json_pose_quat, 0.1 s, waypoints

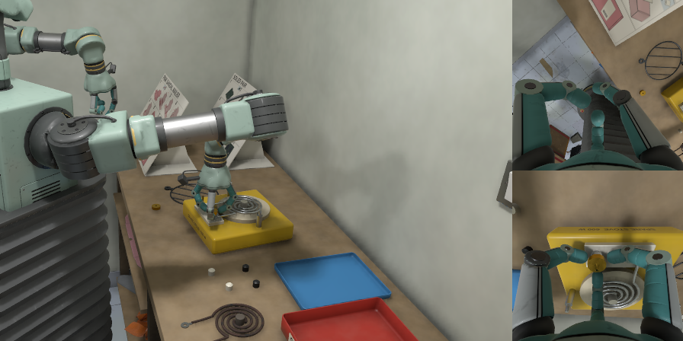R 441 -267 82, 0 0 -100, 89 46 0, 32, tips 0 -24 133, 21 12 132, -21 12 133. L 536 216 239, 26 0 -97, 68 -71 18, 10, tips 0 -1 147, 16 -9 108, -17 -9 108. Base. Camera -585 -945 756, 81 44 -40, 50 -86 8
{"right": {"position": [0.441, -0.267, 0.082], "rotation": [0.001, -0.520, -0.854, 0.000], "gripper": 0.032, "thumb": [0.000, -0.024, 0.133], "index": [0.021, 0.012, 0.132], "middle": [-0.021, 0.012, 0.133]}, "left": {"position": [0.536, 0.216, 0.239], "rotation": [0.051, 0.916, 0.380, 0.119], "gripper": 0.010, "thumb": [0.000, -0.001, 0.147], "index": [0.016, -0.009, 0.108], "middle": [-0.017, -0.009, 0.108]}, "base": [0.000, 0.000, 0.000]}

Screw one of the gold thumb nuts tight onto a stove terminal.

{"right": {"position": [0.440, -0.267, 0.082], "rotation": [0.001, -0.525, -0.851, 0.000], "gripper": 0.031, "thumb": [0.000, -0.022, 0.133], "index": [0.019, 0.011, 0.132], "middle": [-0.018, 0.011, 0.133]}, "left": {"index": [0.016, -0.009, 0.109]}}
